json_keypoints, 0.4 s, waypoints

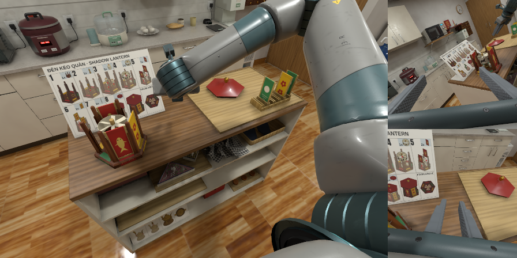R 654 -239 220, 73 -27 -62, -35 -94 0, 30. L 464 476 292, 75 -66 -7, -64 -70 -31, 128. Base. Head -28 45. Camera 127 -36 580, 63 -33 -70, -46 -89 0
{"right": {"points": [565.8, -206.2, 294.1, 662.7, -215.8, 219.6, 645.2, -262.4, 219.5]}, "left": {"points": [374.4, 554.8, 300.0, 416.6, 424.0, 268.5, 511.9, 527.2, 315.1]}, "base": [0.0, 0.0, 0.000], "head": [-0.480, 0.778]}

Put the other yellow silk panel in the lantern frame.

{"right": {"points": [551.4, -385.6, 290.7, 649.1, -385.8, 216.7, 636.4, -433.9, 216.8]}, "left": {"points": [374.4, 554.0, 300.5, 416.6, 423.2, 268.9, 511.9, 526.5, 315.5]}, "base": [0.0, 0.1, 0.000]}
